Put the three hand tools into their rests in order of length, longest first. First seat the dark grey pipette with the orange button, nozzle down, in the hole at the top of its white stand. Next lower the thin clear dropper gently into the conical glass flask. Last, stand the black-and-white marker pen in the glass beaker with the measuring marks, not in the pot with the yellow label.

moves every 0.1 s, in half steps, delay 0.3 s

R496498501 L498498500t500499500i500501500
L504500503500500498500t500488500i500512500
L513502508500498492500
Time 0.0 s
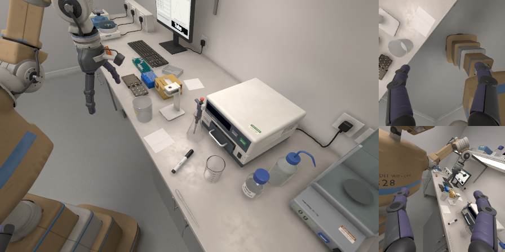C547 R441561255473507596586458528126t500426646i500574647e401573175 L440591363500600500478500403126t500575646i500426647e402521406

L530508516497496483500t500489500i500511500e495508513
L548516525497494473500t500493500i500511500e490512521
L567522535496494465500t500494500i500511500
L580524542496492457500t500495500i500511500
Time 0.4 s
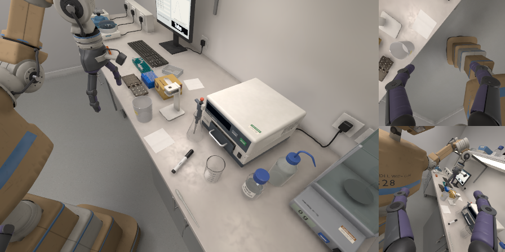C547 R441561255473507596586458528126t500426646i500574647e401573175 L442592364504600500479501402110t500564646i500437647e402521407

L585526545496492455500t500494500i500511500
L589528545497490453500t500493500i500511500
L588528543497490453500t500492500i500511500
L588528541497490453500t500492500i500504500
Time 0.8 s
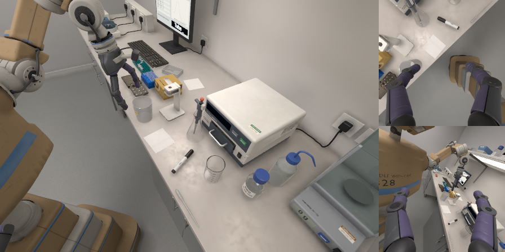C547 R441561255473507596586458528126t500426646i500574647e401573175 L459597372530595498484503401090t500556646i500449647e401527414

L589530543497492451500t500492500i500505500
L589530543497492451500t500492500
L577534535497492461500t500502500i500501500
L562544526497494471500t500495499i500514498
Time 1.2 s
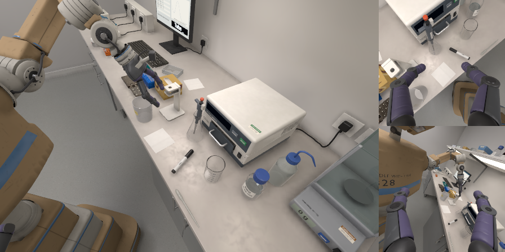C547 R441561256473507596586458528126t500426646i500574647e401573175 L480604382560580498492503400071t500547646i500459647e404540423

L540540514499496482500i500501500
L519530506t500488498i500514497
L506516501t500498500i500494500
L498506500
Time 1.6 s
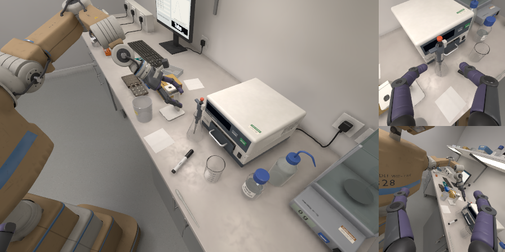C547 R441561256473507596586458528126t500426646i500574647e401573175 L496612389578563500498502400059t500542646i500466646e407558431

Lt500504501
hold
hold
hold
